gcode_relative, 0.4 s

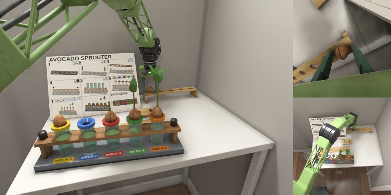R 1063 98 58, 0 0 -100, -34 94 0, 54. Base. Camera 261 -266 402, 83 40 -40, 43 -90 -1

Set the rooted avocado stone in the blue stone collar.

G91 G1 X0.0 Y0.0 Z0.0 A0.0 B0.0 C0.0 S23.1
